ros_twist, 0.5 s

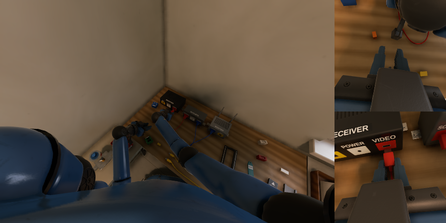R 634 59 35, 68 -35 -64, -46 -89 0, 19. L 450 200 103, 61 -42 -67, -57 -82 0, 23. Base. Camera 103 11 789, 58 9 -81, 15 -99 0

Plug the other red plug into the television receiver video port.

right_twist: {linear: {x: 0.018, y: -0.006, z: -0.003}, angular: {x: -0.02, y: 0.00, z: 0.00}}
right_gripper: {position: 0.000}
left_twist: {linear: {x: 0.000, y: 0.000, z: 0.000}, angular: {x: 0.00, y: 0.00, z: 0.00}}
left_gripper: {position: 0.023}
cmd_vel: {linear: {x: 0.000, y: 0.000}, angular: {z: 0.000}}
